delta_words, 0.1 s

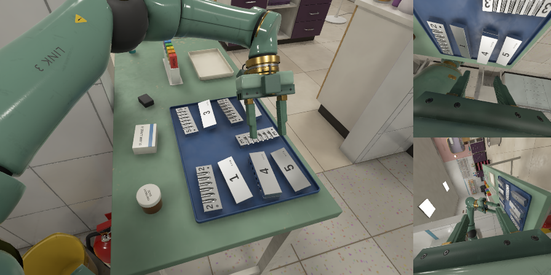R 373 253 169, -50 9 86, 4 100 -8, 60. L 132 339 343, 11 77 -63, 99 0 16, 53. Camera 474, 0 72 69, 100 0 0

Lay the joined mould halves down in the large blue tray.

done
